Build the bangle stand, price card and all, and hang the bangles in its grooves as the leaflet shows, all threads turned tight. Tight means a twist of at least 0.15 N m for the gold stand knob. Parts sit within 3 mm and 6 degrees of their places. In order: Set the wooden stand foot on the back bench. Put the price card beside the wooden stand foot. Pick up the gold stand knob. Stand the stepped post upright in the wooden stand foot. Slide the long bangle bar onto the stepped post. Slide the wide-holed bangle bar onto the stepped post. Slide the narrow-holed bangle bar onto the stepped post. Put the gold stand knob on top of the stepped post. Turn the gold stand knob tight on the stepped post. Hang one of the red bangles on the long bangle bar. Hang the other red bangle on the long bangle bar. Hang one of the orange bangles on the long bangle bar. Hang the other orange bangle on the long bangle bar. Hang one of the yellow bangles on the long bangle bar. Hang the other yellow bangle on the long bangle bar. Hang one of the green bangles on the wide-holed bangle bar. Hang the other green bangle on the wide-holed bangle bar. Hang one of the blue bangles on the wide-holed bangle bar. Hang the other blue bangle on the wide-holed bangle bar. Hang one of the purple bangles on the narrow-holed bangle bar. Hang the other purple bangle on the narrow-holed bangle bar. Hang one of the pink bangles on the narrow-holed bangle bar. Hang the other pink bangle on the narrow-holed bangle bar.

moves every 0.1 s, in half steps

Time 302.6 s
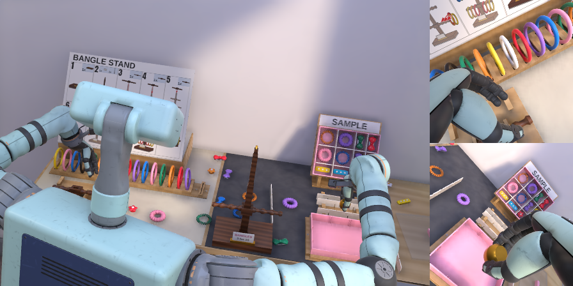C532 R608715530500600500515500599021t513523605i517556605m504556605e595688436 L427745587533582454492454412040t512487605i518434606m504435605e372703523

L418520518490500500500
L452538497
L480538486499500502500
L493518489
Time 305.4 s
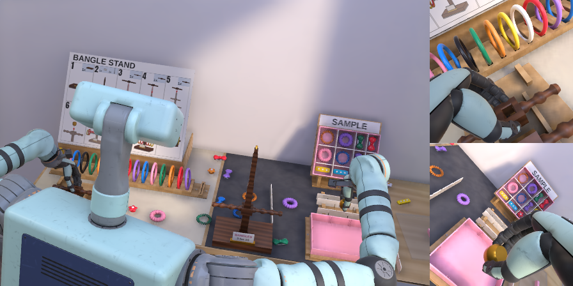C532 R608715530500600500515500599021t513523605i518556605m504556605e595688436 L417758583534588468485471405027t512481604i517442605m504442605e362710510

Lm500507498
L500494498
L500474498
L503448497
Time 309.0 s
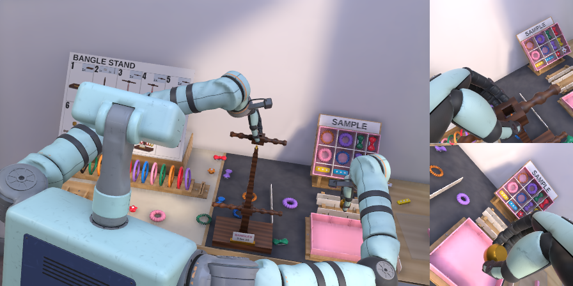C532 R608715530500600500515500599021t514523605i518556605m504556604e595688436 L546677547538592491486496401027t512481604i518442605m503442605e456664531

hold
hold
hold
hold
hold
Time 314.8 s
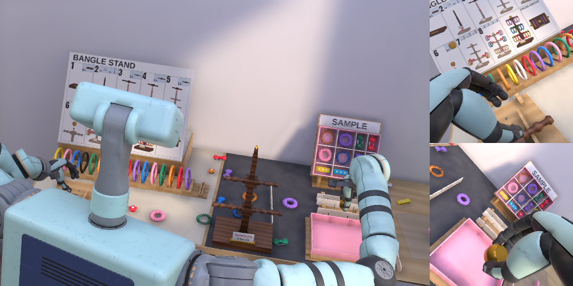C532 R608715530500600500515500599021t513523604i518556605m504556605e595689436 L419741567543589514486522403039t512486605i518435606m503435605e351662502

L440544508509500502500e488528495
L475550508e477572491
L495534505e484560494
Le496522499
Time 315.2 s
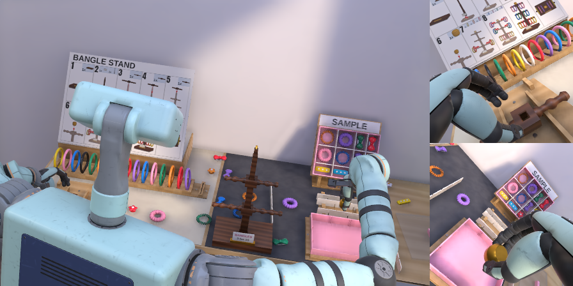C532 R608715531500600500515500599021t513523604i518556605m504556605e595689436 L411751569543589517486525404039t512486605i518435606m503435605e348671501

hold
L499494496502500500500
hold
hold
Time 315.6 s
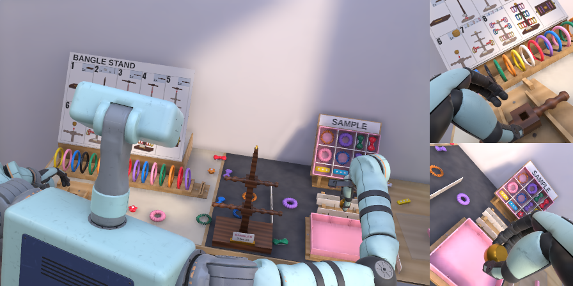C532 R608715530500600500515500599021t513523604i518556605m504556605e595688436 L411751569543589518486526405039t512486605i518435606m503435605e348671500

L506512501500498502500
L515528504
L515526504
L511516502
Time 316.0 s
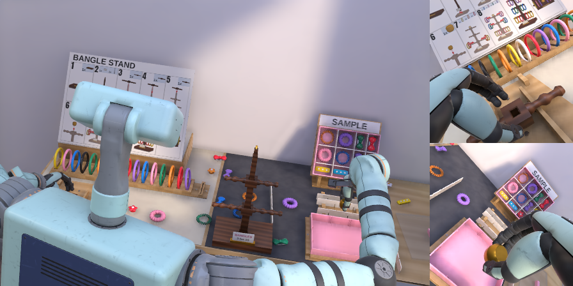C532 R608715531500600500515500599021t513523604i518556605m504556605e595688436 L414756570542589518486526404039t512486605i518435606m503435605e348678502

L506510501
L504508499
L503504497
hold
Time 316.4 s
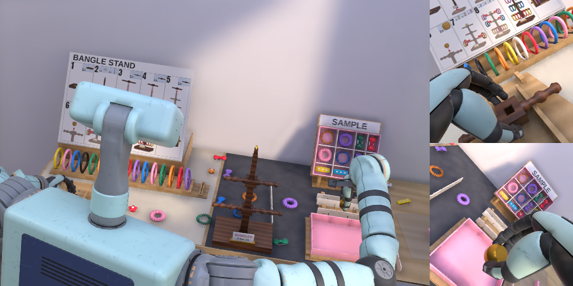C532 R608715530500600500515500599021t513523604i518556605m504556605e595688436 L415758570542589518487526404039t512486605i518435606m503435605e349681502

hold
Lt500497500i500503500m500503500
Lt500495500i500506500m500505500
Lt500495500m500505500
Lt500495500i500506500m500505500
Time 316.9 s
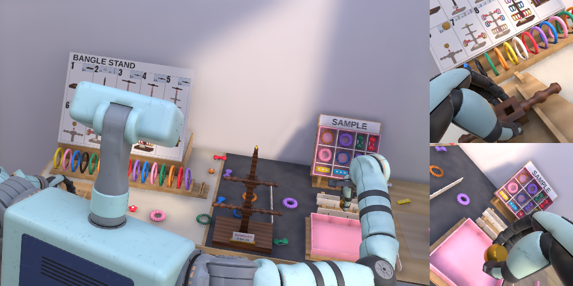C532 R608715530500600500515500599021t513523604i518556605m504556605e595688436 L415758570542589518487526404030t512483605i518440606m503440605e349681502

Lt501500500i500506500m500505500
Lt500495499i500504499m500501499
Lt501486497i499508498m500503499
Lt502477494i499512496m500505498
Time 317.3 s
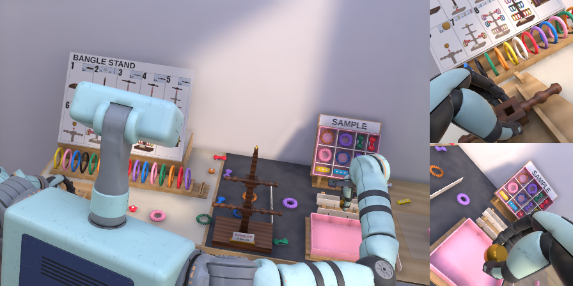C532 R608715530500600500515500599021t513523604i518556605m504556605e595688436 L415758570542589518487526404028t513482605i518442606m503441605e349681502

Lt502477493i499513496
Lt502477493i499515495m500508497
hold
hold
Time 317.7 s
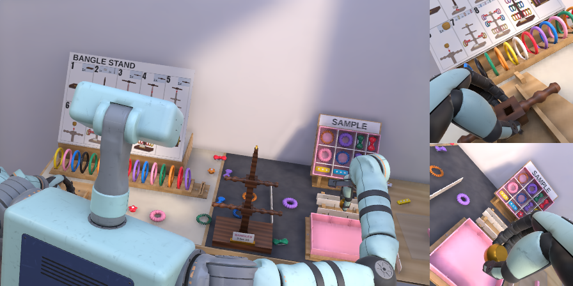C532 R608715530500600500515500599021t513523604i518556605m504556605e595688436 L415758570542589518487526404027t513481604i517442605m503441605e349681502

Lm501507498
L500494498
L500474498
L501450498
L519430493498500500500
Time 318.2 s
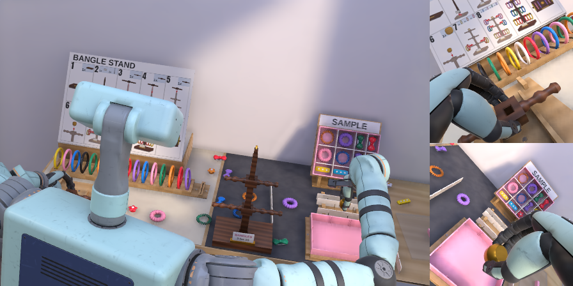C532 R608715531500600500515500599021t513523604i518556605m504556605e595688436 L416755571542589518487526404027t513481604i517442605m503441605e349676503

L541420492
L564428491496500501500
L582440488494500499500
L589446486494500499500
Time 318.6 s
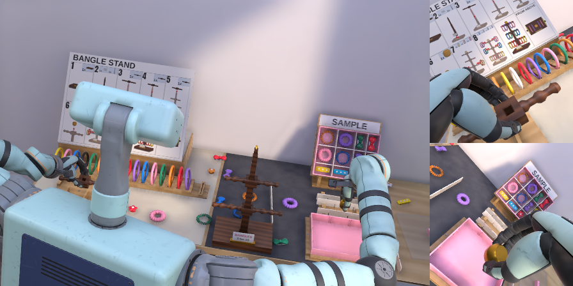C532 R608715530500600500515500599021t513523604i518556605m504556605e595688436 L427740569541590517487524404027t513481604i517442605m503441605e352668506

Rt503516495m500496499 L591448484494500499500
L590448482494500499500
L591446484496500499500e542544554
L591444484496500499500e552538559
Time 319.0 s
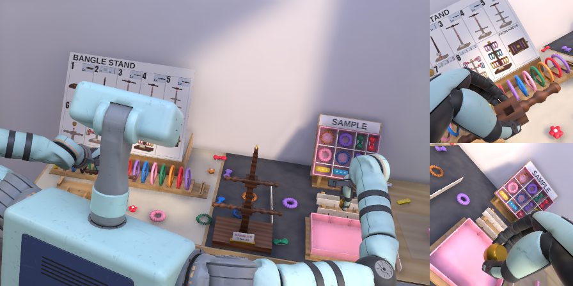C532 R608715530500600500515500599021t514523604i518556605m503556605e595688436 L449727565541590513487519403027t513481604i517442605m503441605e358677515

L589444485494500499500
L586442483494500501500
L586438483496500501500
Rt500515495i499489496 L586438483496500499500
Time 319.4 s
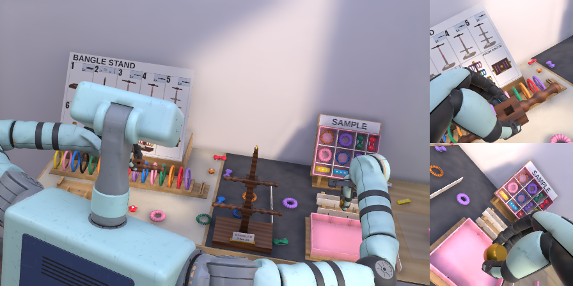C532 R608715530500600500515500599021t514523604i518556605m503556605e595688436 L469715562540591509487515402027t513481604i517442605m503441605e373683529

L584438482496500499500
L582436482496500501500t501478493i500515496
L580436483496500501500
Rt501511498i500492499m500498500 L582436480496500499500
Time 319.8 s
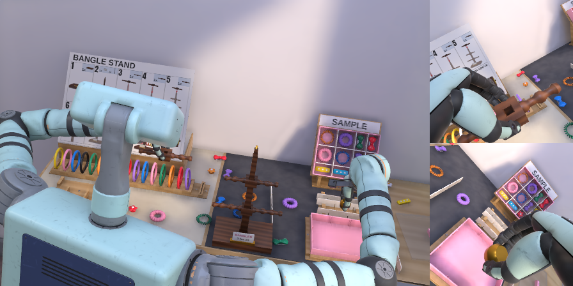C532 R608715530500600500515500599021t513523604i517556605m503556605e595688436 L488702558540592505487511401027t512480604i517442605m503441605e394680539

L582436480496498499500
Ri500492498 L582434482496498499500
Rt500511497m500497499 L582436482496500499500
L584442482496500501500
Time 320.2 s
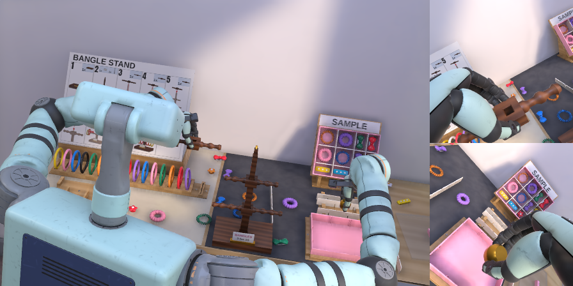C532 R608715530500600500515500599022t513522605i518556605m503557605e595688436 L507688554539592502488507401027t512480604i517442606m504441605e416671542

L586450483496500499500
L591456484496500499500
L595464483498500499500
L597472485498500499500
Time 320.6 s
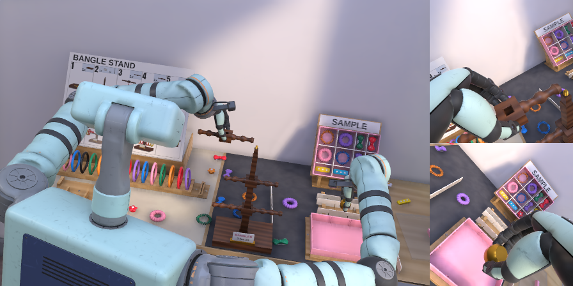C532 R608715530500600500515500599021t513522605i518556605m503557605e595688436 L528679550538592499488503401027t512480604i517442606m504441605e438663539

L594480487496500499500
L574494490
L550506492499498496500
L522506497
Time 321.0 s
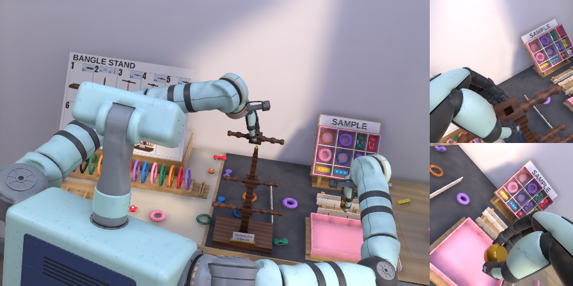C532 R608715530500600500515500599021t513522605i518556605m503557605e595688436 L545678547538593496489500401027t512480604i517442606m504441605e454661531

hold
hold
hold
L496508499498498500500
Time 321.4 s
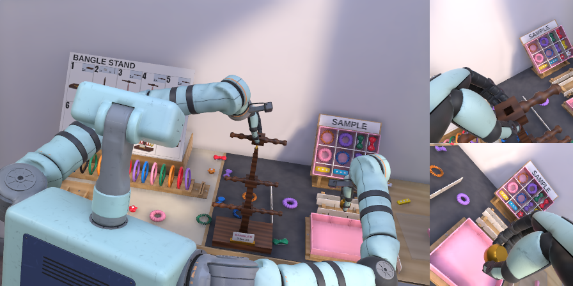C532 R608715530500600500515500599021t513522605i518556605m503557605e595688436 L546678547539592496489501401027t512480604i517442606m504441605e455661531

L496520499498496500500
L496520499
L496516499500498500500
L496516499
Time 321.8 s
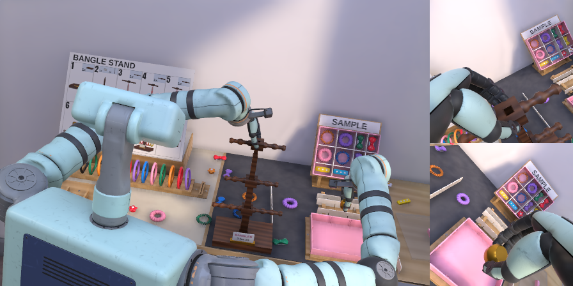C532 R608715530500600500515500599021t513522605i518556605m503557605e595688436 L546683547538592496491500400027t512480604i517442606m504441605e454663532

L496518499
L496520499
L498520499
L497512497
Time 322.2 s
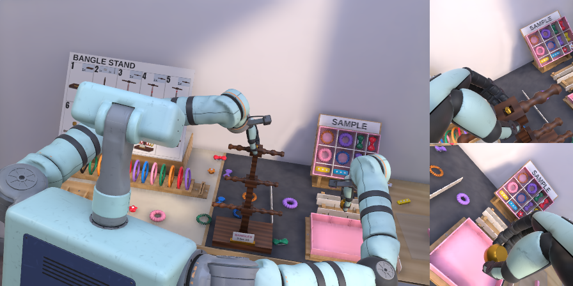C532 R608715530500600500515500599021t513522605i518556605m503557605e595688436 L546688548538592496491500400027t512480604i517442606m504441605e454666532

hold
hold
hold
Lt502483496i500511497m500506499
Lt501494499i500504499m500502499
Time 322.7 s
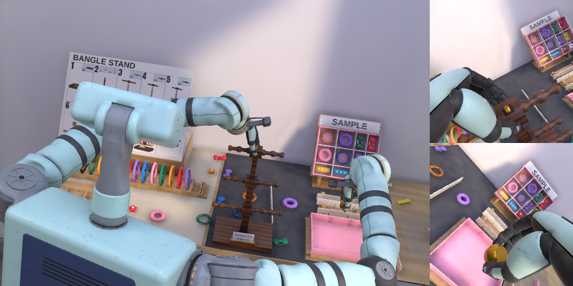C532 R608715530500600500515500599021t513522605i518556605m503557605e595688436 L545688547538592496491500400027t512481604i518442606m504441605e454667532

Lt500501500i500499500m500499500
hold
Lt500501500i500498500m500498500
Lt500502500i500498500m500497500
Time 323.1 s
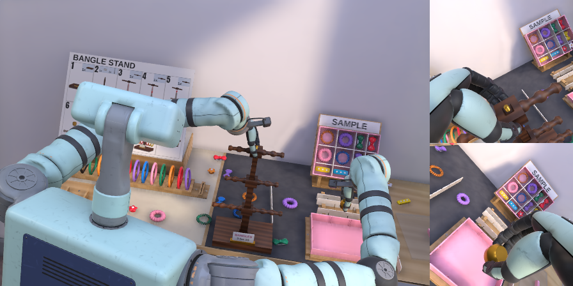C532 R608715530500600500515500599021t513522605i518556605m503557605e595688436 L546688547538592496491500400031t512483605i518440606m504439605e454667532

Lt500505500i500494500m500495500
L496496499i500495500
Lt500502500i500497500m500498500
Lt501500500
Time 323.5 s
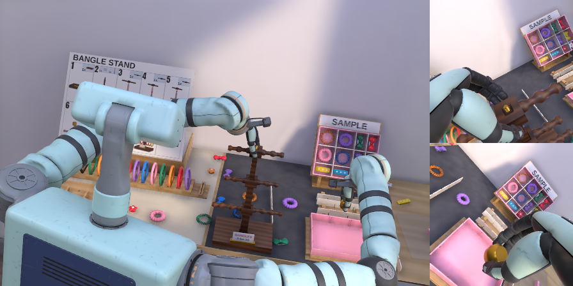C532 R608715530500600500515500599021t513522605i518556605m503557605e595688436 L546688547538592496491500400039t512487604i518435606m503435605e454667532

hold
hold
R478470503500486500500 L482480500500500490500
R459446508500470500500 L466466502501498479500
R451436510500464498500 L458466504501498471500
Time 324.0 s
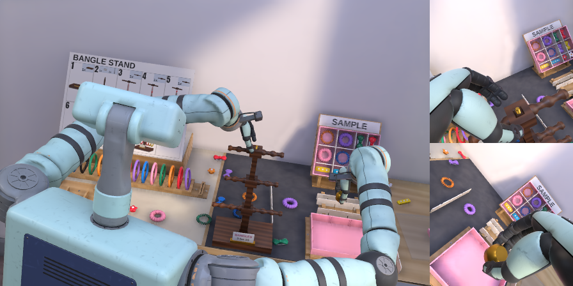C532 R603708532500600500500500600021t513522605i518556605m503557605e595686438 L542684548548588497492501400039t513486605i518435606m503435605e449667535

R453436509500466500500 L457476502498498467500
R455438511500466500500t501513497i500492498m501496499 L461480501498498466500
R457438510500466500500 L464484503500498465500
R457438508500466500500 L466494502500498467500
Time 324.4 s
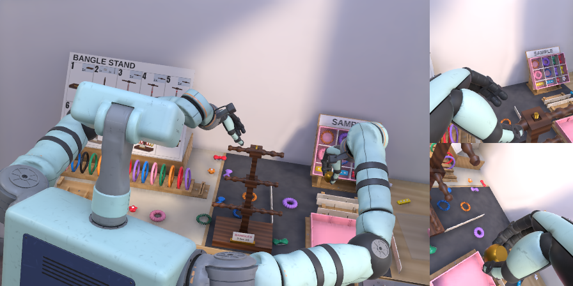C532 R594697534500600500477500597021t513522605i518556605m504557605e593681445 L535680549567574497494502400039t513486605i518435606m503435605e435673540

R455438509500466500500 L469504501500498467500
R453438509500466500500 L476520502500498465500
R453438509500466500500 L480534501500498465500
R451442510500466500500t501513496i499491497 L484548500500496465500
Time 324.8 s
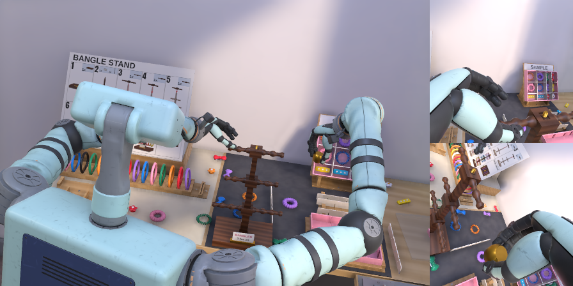C532 R584682537500600500450500586021t513522605i518556605m504557605e589674454 L530685550586552499497503400039t513486605i518435606m503435605e424686541

R445448511498466500500t501514496 L489558498500496465500e472608478
R437458513498466500500t502515495i499490497m500495498 L495562495500498465500e482630461
R428468518500466500500t502516495 L501560496500498465500e493634446
R416480520500466500500 L518546491499496463500e515618437
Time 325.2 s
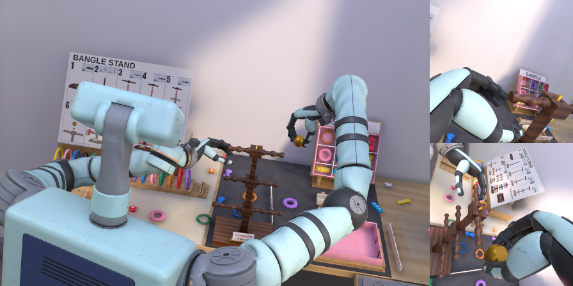C532 R569674541500600500428500570021t513523604i518556605m504556605e583668463 L530698549596528500499503400039t513486605i518435606m503435605e420712534

R406492521500466500500 L536532487500496465500t500497500i500504500m500503500e538596435
R402498520500468500500 L546518487500496473500t500495500i500506500m500505500e554570442
R408502520500470502500 L551508492498496482500t500495500m500505500e562546450
R433514514500478502500 L550502494t500489498i500507498m500503499e558526461
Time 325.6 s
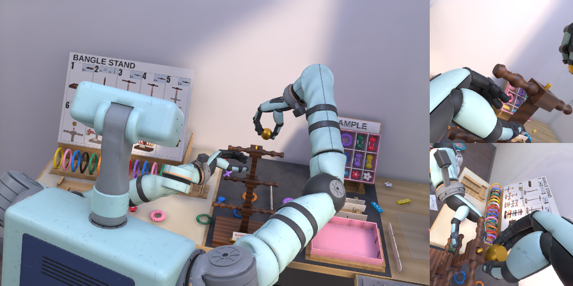C532 R549675546500600499414500551021t513523604i518556605m504556605e573667473 L540701547599511502502501400029t513482605i518440606m504439605e430728521

R461524508502488500500 L540502496t500499500i500501500m500501500e549514472
R482518500 L524500496t500501500i500499500e529508485
Le511502495
hold
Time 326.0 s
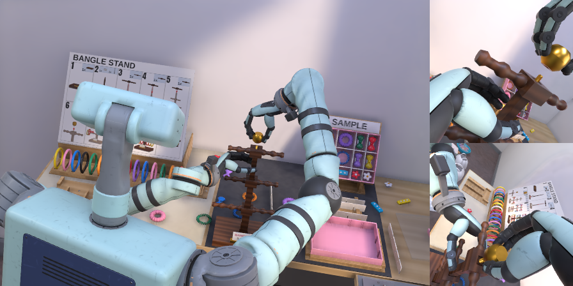C532 R546679547500600500412500548021t513523604i518556605m504556605e572670475 L545701547599511503502501400028t513481604i518441605m504440605e436730517

Lt500498500i500503500m500503500
R498496499 Lt500496500i500505500m500505500
L500498498t500496500m500505500
Lt500496500i500505500m500505500
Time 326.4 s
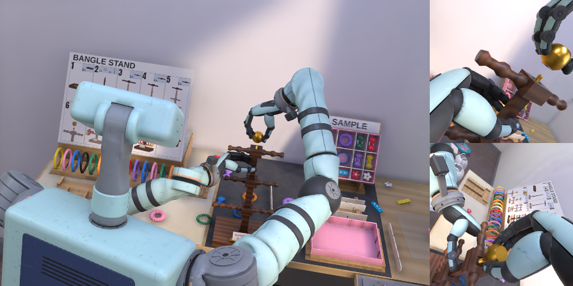C532 R546678547500600500412500548021t513523604i518556605m504556605e572670475 L545701547599511503503501400020t513477604i518445605m504445605e436730517

Lt500496500i500505500m500505500
Li500505500m500505500
Lt500497500i500505500m500505500
Lt500496500i500505500m500505500
